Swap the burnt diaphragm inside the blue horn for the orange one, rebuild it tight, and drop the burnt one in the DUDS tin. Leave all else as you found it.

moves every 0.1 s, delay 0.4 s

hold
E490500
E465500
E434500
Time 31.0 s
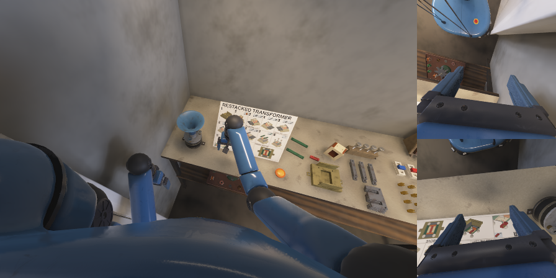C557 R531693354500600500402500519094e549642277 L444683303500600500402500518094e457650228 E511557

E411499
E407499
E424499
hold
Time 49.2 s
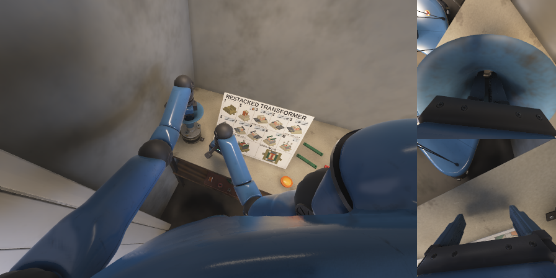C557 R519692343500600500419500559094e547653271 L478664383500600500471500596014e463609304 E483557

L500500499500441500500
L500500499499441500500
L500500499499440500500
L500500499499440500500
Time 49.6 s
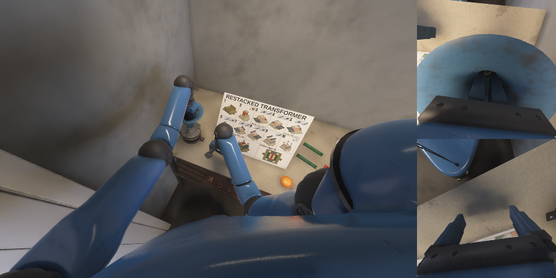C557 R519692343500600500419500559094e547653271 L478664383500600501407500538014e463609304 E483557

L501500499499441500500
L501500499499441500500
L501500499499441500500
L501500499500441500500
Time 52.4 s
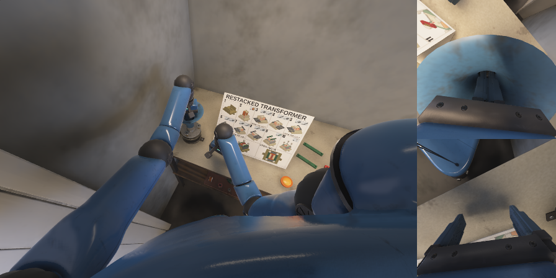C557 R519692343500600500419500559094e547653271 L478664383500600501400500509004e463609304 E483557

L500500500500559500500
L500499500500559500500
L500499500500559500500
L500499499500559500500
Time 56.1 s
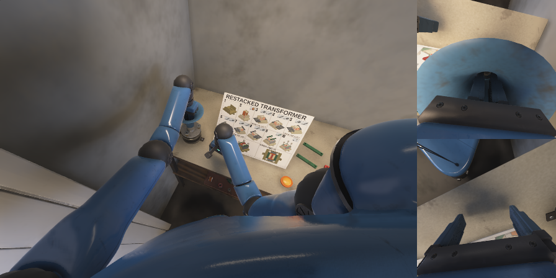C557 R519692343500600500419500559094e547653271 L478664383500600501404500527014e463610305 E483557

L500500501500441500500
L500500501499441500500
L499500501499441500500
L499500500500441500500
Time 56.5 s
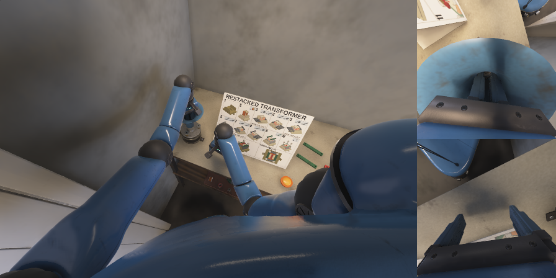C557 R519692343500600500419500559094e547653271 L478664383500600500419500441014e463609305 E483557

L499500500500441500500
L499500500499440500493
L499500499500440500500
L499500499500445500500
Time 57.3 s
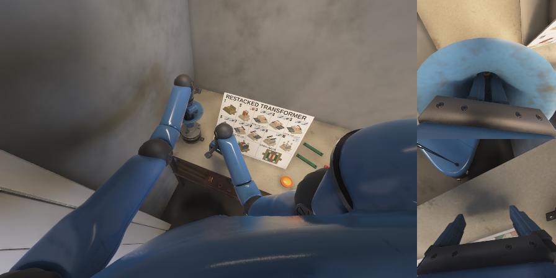C557 R519692343500600500419500559094e547653271 L478664383500600500576500435013e463609304 E483557

L500499500500555500500
L500500499500556500500
L500500500500556499500
L500500500500557499500
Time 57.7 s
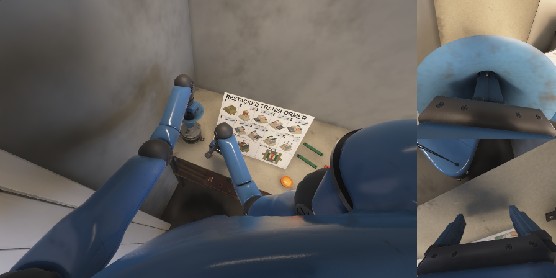C557 R519692343500600500419500559094e547653271 L478664383500600500585500447004e463609305 E483557

L500499500500556500500
L500500500500556500500
L500499500500556500500
L500499500500556500500
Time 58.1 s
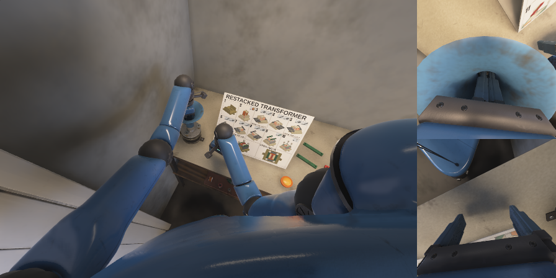C557 R519692343500600500419500559094e547653271 L478664383500600500518500402004e463609305 E483557

L500500499500557500500
L500500500500557500500
L500500500500556500500
L500499500500556500500
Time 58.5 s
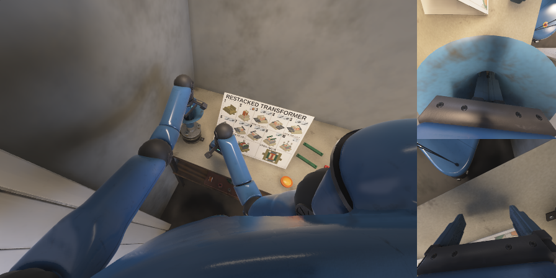C557 R519692343500600500419500559094e547653271 L478664383500600500438500422004e463609305 E483557

L500499499500556500500
L500500500500556500500
L500500500500556500500
L500499500500557500500
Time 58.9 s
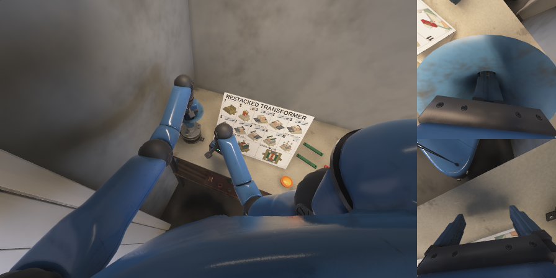C557 R519692343500600500419500559094e547653271 L478664383500600500400500496004e463609305 E483557

L500500500500557500500
L500500499500556500500
L500499499500556500500
L500499500500556500500
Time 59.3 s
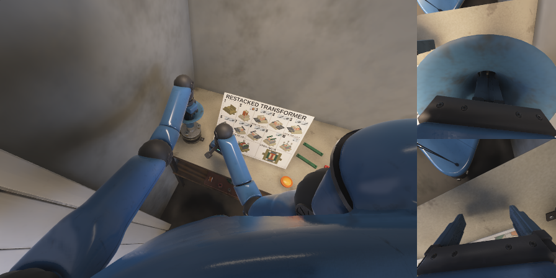C557 R519692343500600500419500559094e547653271 L478664383500600500431500572004e463609305 E483557

L500500500500556500500
L500500500500556500500
L500500500500557500500
L500499500500553500526
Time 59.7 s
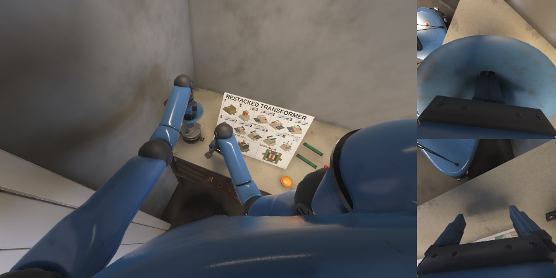C557 R519692343500600500419500559094e547653271 L478664383500600500509500600004e463609304 E483557

L500500499500534500500
L500500499500514500500
L501500500500504500500
hold
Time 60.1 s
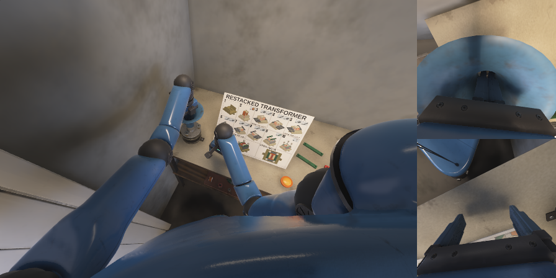C557 R519692343500600500419500559094e547653271 L478664383500600500581500559004e463609305 E483557

hold
hold
hold
hold
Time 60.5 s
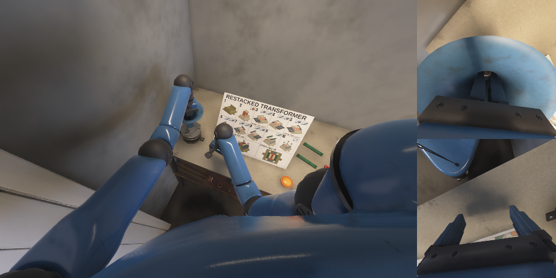C557 R519692343500600500419500559094e547653271 L478664383500600500595500530013e463609305 E483557

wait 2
L500500499500476500500
L500500500500453500500
L500500500500444500500
L500500500500443500500
L500500500500443500500
L501500500500444500500
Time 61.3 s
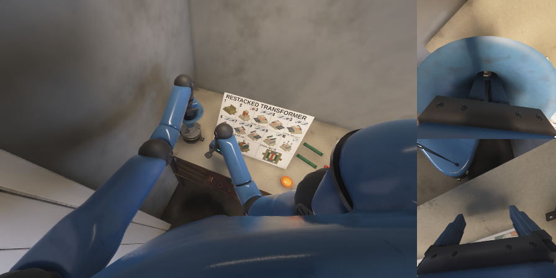C557 R519692343500600500419500559094e547653271 L478664383500600500590500544014e463609305 E483557

L501500500500444500500
L501500500500444500500
L500500500500443500500
L500500500500443500500
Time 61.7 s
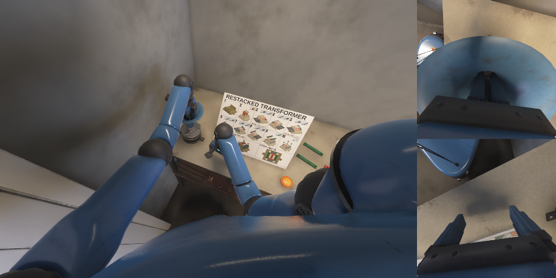C557 R519692343500600500419500559094e547653271 L478664383500600500526500596014e463609305 E483557

L500500500500444500500
L500500500500444500500
L500500500500443500500
L500500500500443500500
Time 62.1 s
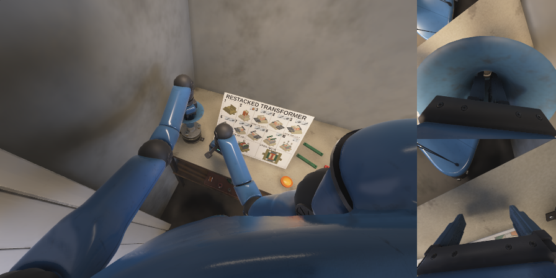C557 R519692343500600500419500559094e547653271 L478664383500600500445500583014e463609305 E483557

L500500500500444500500
L500500500500444500500
L500500500499444500500
L500500500499444500500
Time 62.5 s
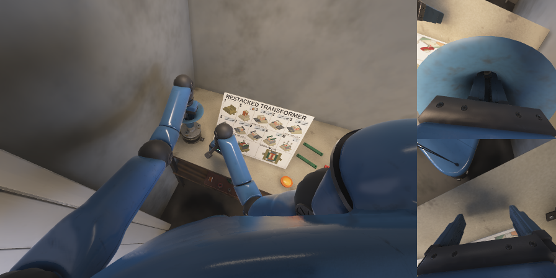C557 R519692343500600500419500559094e547653271 L478664383500600501401500513014e463609304 E483557

L500500500500443500500
L500500500500443500500
L500499500499444500500
L500498500499444500500
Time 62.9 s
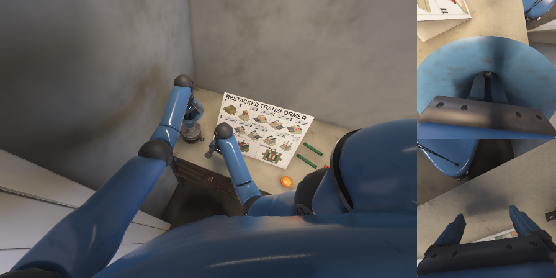C557 R519692343500600500419500559094e547653271 L478664383500600500425500434014e463609305 E483557

L500498500500443500500
L500498500500443500500
L500497499500444500500
L500497499500448500500
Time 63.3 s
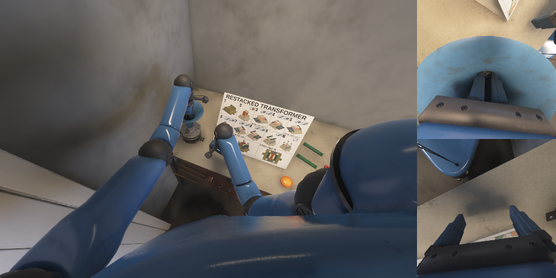C557 R519692343500600500419500559094e547653271 L478664383500600500501500400014e463609305 E483557

L500498499500467500500
L500499500
hold
hold
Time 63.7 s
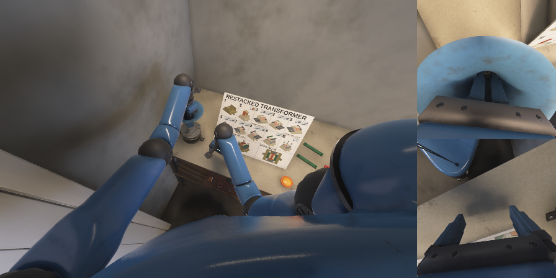C557 R519692343500600500419500559094e547653271 L478663383500600500576500435014e463608305 E483557

hold
hold
hold
L500498499
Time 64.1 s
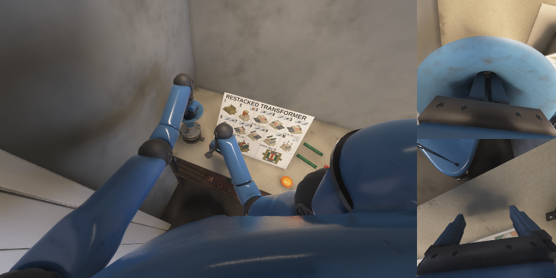C557 R519692343500600500419500559094e547653271 L478663383500600500592499460014e463609305 E483557

hold
hold
hold
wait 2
L500495500
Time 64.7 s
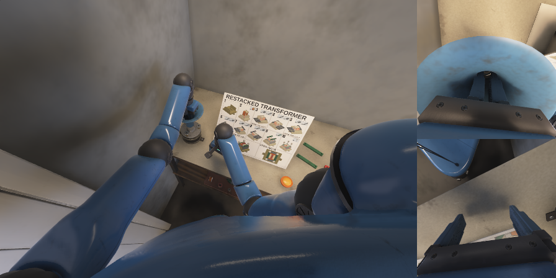C557 R519692343500600500419500559094e547653271 L478662383500600500592500460014e463609305 E483557

L500490499500500500504
L500485500
L500485499
L500489500
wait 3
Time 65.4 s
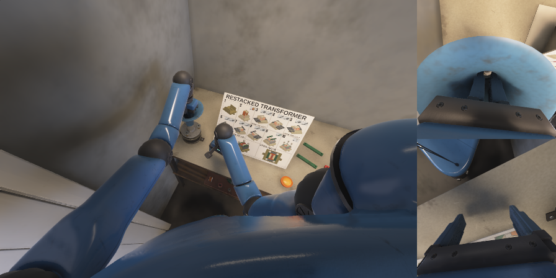C557 R519692343500600500419500559094e547653271 L478659383500600500592500460014e463608305 E483557

hold
hold
L494500487
L488502474501500500500
L482507466503500500500
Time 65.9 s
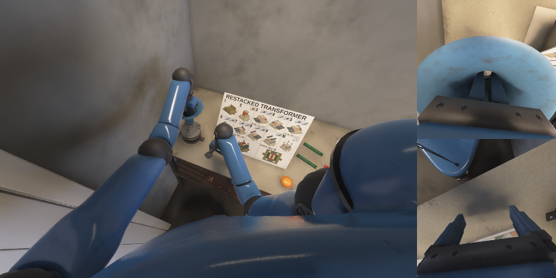C557 R519692343500600500419500559094e547653271 L478656383500600500592500460014e463608305 E483557

L480509462506500499500
R500494500501500500500 L478514457507500499500
R500483500503500501500 L476520453506500500500
R494473504506505502460 L475525451504500500500
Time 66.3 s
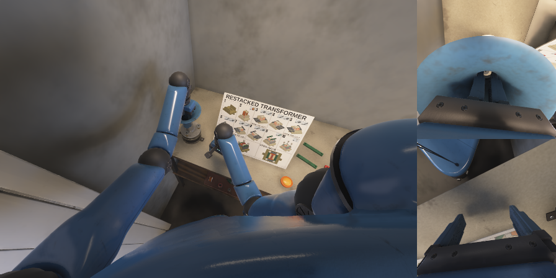C557 R519692343500600500419500559094e547653271 L473658374500600502592501460014e460621297 E483557

R484469513508514504460 L475526449
R472470522507523506460 L474527449500500501500
R463473529504531507500 L473527449498500501500
R458475533502535507460 L474527449496500501500
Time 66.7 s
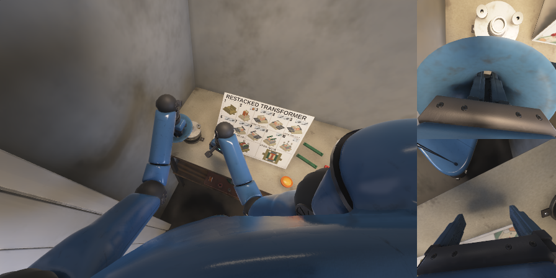C557 R518687344499600503420497559094e547653271 L464665357501599511592503460014e455636281 E483557

R457475533499536507462 L475527449495500501500
R457478532497537506500 L476525451495500501500
R457483532495539504500 L479522456495499500500
R460490529492537501500 L484517465495500500500
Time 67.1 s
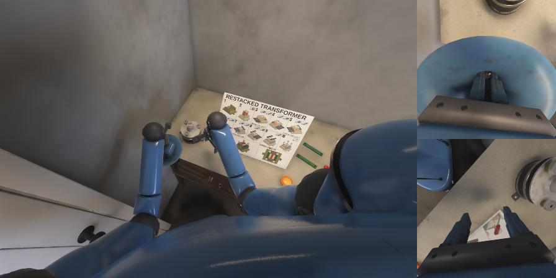C557 R505675354494599513448486585063e542651279 L453676335501599511592504460014e450649258 E483557

R465496525489532497500 L488512476495500500500
R473499520490526496500 L493507486
R481499514495519498500 L497503494
R489500508499511500500
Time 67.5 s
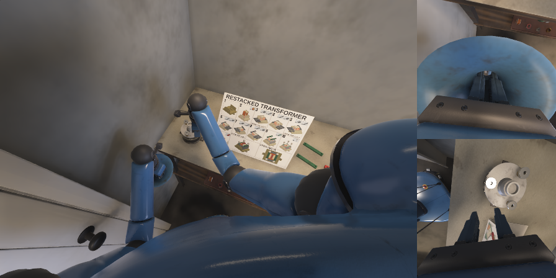C557 R486666368494599511503490599032e529643297 L444687315500600504592501460014e448653238 E483557

R496500503
hold
R501500499500500500500
R500500500 L500499500
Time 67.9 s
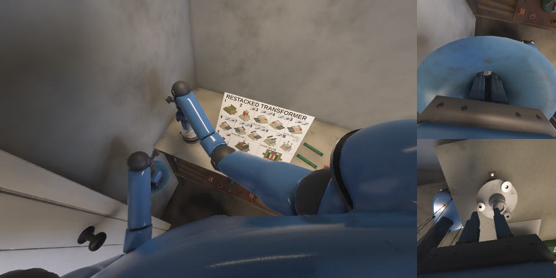C557 R476666375501600500537500593032e518630311 L441690309500600500592500460014e448654232 E483557

hold
hold
hold
R500500498500492500500
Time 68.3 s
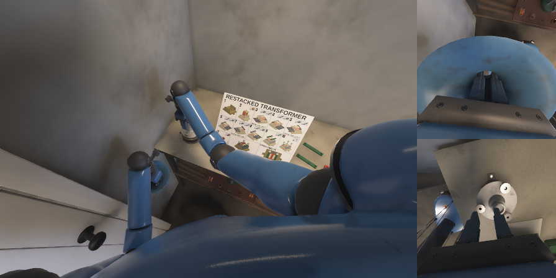C557 R475666376500600500539500592032e517629312 L441690309500600500592500460014e448654233 E483557

R500500497500482500500
R499500495500472500500
R498500495500464500500
R498500495500460500500
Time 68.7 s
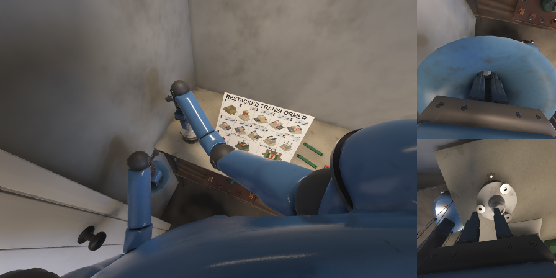C557 R475666376500600500537500593032e517629312 L441690309500600500592500460014e448654233 E483557

R499502495500460500500
R499506495500467500500
R499511495500477500500
R500518496500488500500
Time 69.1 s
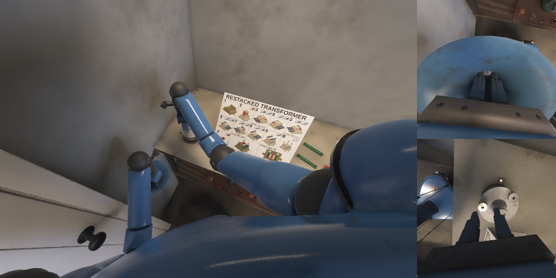C557 R474666374500600500492500600032e517630311 L441690309500600500592500460014e448654233 E483557

R500522499
R500517500
R500511500
R500506500
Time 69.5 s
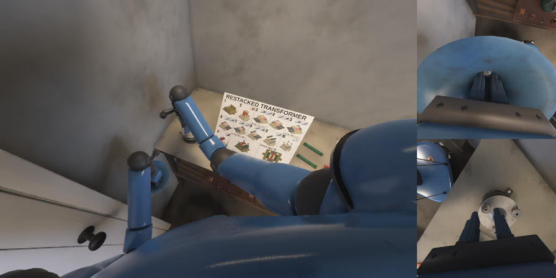C557 R474670372500600500451500587032e517631309 L441690309500600500592500460014e448654233 E483557

R500504499500500500468
hold
hold
R500500500
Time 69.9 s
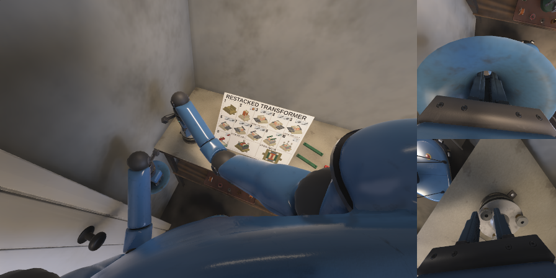C557 R474677372500600500450500587032e518633307 L441690309500600500592500460014e448654233 E483557

hold
hold
hold
hold
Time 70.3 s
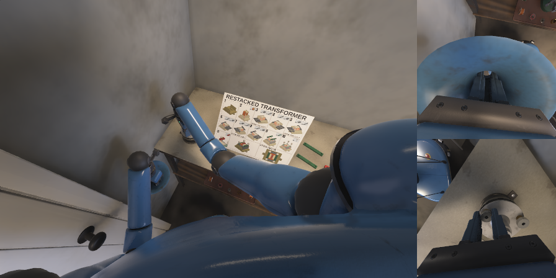C557 R474678372500600500450500586024e518633307 L441690309500600500592500460014e448654233 E483557

R500500500500477500500
R500500500500454500500
R500500500500446500500
R500500500500445500500
R500500500500444500500
R500500500500445500500
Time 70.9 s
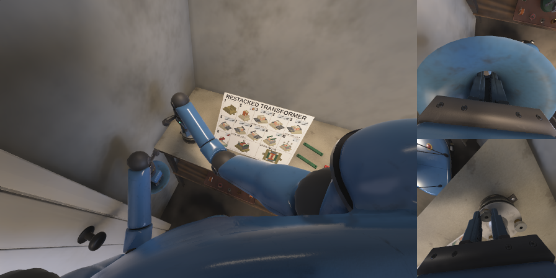C557 R474678372500600500431500572023e518633307 L441690309500600500592500460014e448654233 E483557

R500500500500445500500
R500500500500445500500
R500500500500445500500
R500500500500445500500
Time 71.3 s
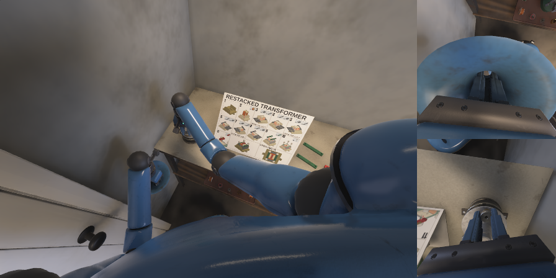C557 R474678372500600500400500498022e518633307 L441690309500600500592500460014e448654233 E483557

R500500500500445500500
R500500500500445500500
R500500500500445500500
R500500500500445500500
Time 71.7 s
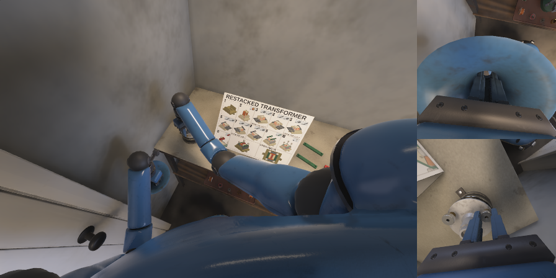C557 R474678372500600500434500425022e518633307 L441690309500600500592500460014e448654233 E483557

R500500500500445500500
R500500500500445500500
R500500500501445500500
R500500500501445500500
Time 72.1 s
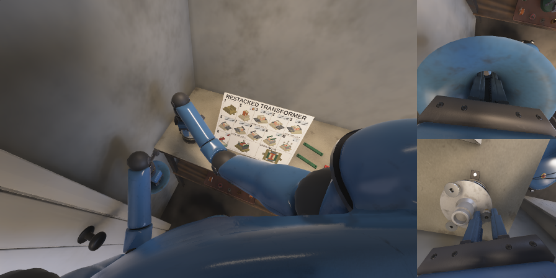C557 R474678372500600500511500401022e518633308 L441690309500600500592500460014e448654233 E483557

R500500500500445500500
R500500499500445500510
R500500499500445500507
R500500499500449500500
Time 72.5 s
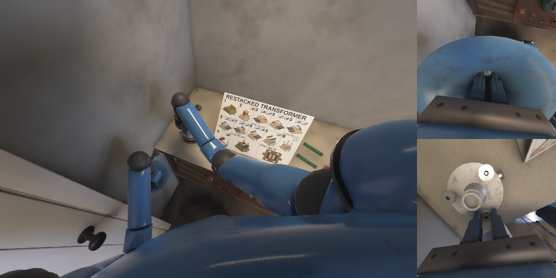C557 R474678372500600500581500441022e518633308 L441690309500600500592500460014e448654233 E483557

R499499500500468500500
R500499500500493500500
R500499499500523500500
R500500499500547500500
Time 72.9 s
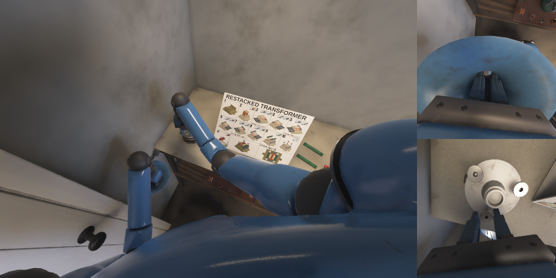C557 R474678372500600500598500519031e518633307 L441690309500600500592500460014e448654233 E483557

R500500499500557500500
R501500500500559500500
R501499500500559500500
R500499500500559500500
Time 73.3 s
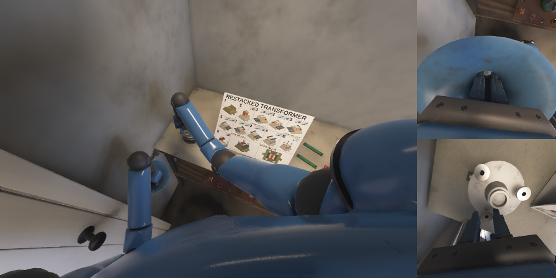C557 R473677372500600500599500513029e518633308 L441690309500600500592500460014e448654233 E483557

R500500500500559500500
R500500500500559500500
R500500499500559500500
R500499499500559500500
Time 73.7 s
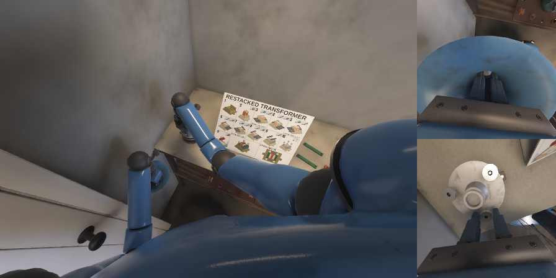C557 R474677372500600500572500431029e518633307 L441690309500600500592500460014e448654233 E483557

R500499500500559500500
R500499500500560500500
R500500500500560500500
R500500500500559500500
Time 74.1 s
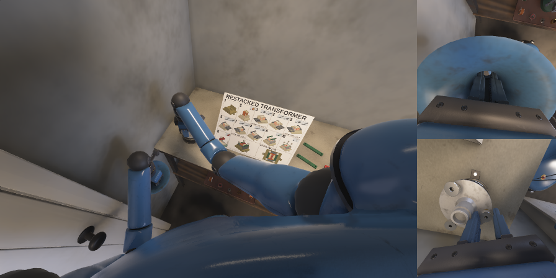C557 R474678372500600500492500400029e518633307 L441690309500600500592500460014e448654233 E483557

R500500500500559500500
R500499500500559500500
R500499499500559500500
R500500499500559501500
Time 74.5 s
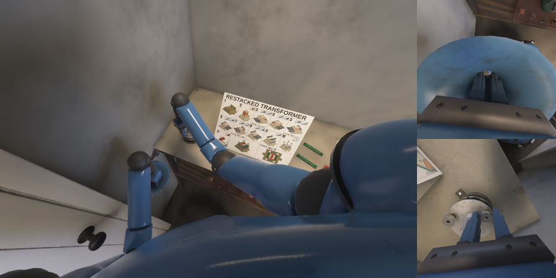C557 R474678372500600500417500445029e518633307 L441690309500600500592500460014e448654233 E483557

R500500500500559501500
R500500500500559500500
R500499500500559500500
R500500500500559500500
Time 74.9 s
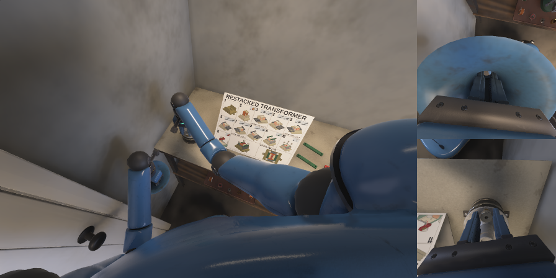C557 R473677372500600500405500530029e518633307 L441690309500600500592500460014e448654233 E483557

R501500500500559500500
R501499500500559500500
R500499499500559500500
R500500499500556500471
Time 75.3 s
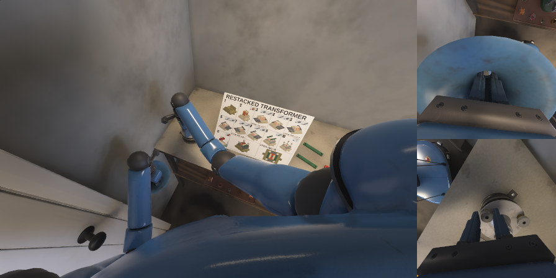C557 R473677372500600500463500593029e518633307 L441690309500600500592500460014e448654233 E483557

R500500500500536500500
R500500500500515500500
hold
hold
